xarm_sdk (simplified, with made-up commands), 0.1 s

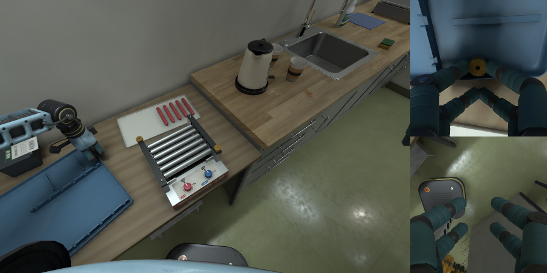R 329 -387 1068, 0 0 -100, -5 -100 0, 28, tips 18 -22 131, 19 22 131, -19 22 131, -19 -22 131. L 439 447 756, 0 0 -100, 66 75 0, 14, tips 18 14 130, 19 -16 131, -19 -4 127, -19 6 127. Base. Camera 125 6 1345, 59 5 -81, 8 -100 0
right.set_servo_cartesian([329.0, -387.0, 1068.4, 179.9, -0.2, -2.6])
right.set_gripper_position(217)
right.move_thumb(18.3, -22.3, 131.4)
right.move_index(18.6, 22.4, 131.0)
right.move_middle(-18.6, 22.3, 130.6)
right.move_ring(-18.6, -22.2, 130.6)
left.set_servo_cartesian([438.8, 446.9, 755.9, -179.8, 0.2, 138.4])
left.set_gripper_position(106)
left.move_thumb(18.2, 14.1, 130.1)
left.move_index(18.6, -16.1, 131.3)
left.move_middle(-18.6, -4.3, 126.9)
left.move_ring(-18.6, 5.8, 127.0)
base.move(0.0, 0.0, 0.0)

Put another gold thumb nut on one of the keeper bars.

right.set_servo_cartesian([329.1, -386.9, 1068.4, 180.0, -0.2, -2.6])
right.move_middle(-18.6, 22.0, 130.6)
right.move_ring(-18.6, -22.5, 130.6)
left.set_servo_cartesian([439.6, 446.9, 762.3, -179.9, 0.2, 138.4])
left.set_gripper_position(1)
left.move_thumb(18.2, -7.2, 119.8)
left.move_index(18.6, 19.9, 109.4)
left.move_middle(-18.6, 17.1, 112.8)
left.move_ring(-18.6, -15.7, 112.9)
base.move(-0.2, 0.0, 0.0)
